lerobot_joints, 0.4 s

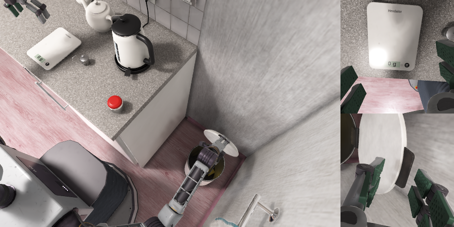R joints 22 31 -4 88 24 -64 100, 736 -451 628, 69 -9 -71, 71 -9 70, 50. L joints 151 50 -127 70 -61 115 -146, 531 454 1122, 0 0 -100, 34 -94 0, 112. Torso joints 92. Camera 304 -419 1765, 32 24 -92, 61 -79 1
{"right_j1.pos": 22.1, "right_j2.pos": 30.7, "right_j3.pos": -4.3, "right_j4.pos": 88.1, "right_j5.pos": 24.0, "right_j6.pos": -64.2, "right_j7.pos": 100.4, "right_grip.pos": 45, "left_j1.pos": 151.4, "left_j2.pos": 50.2, "left_j3.pos": -127.3, "left_j4.pos": 69.9, "left_j5.pos": -60.8, "left_j6.pos": 114.9, "left_j7.pos": -146.4, "left_grip.pos": 100, "t1.pos": 92.4}

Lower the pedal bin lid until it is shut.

{"right_j1.pos": 24.5, "right_j2.pos": 29.0, "right_j3.pos": -6.0, "right_j4.pos": 81.4, "right_j5.pos": 23.6, "right_j6.pos": -59.2, "right_j7.pos": 97.9, "right_grip.pos": 45, "left_j1.pos": 151.5, "left_j2.pos": 50.3, "left_j3.pos": -127.3, "left_j4.pos": 70.0, "left_j5.pos": -60.8, "left_j6.pos": 115.0, "left_j7.pos": -146.3, "left_grip.pos": 100, "t1.pos": 92.6}
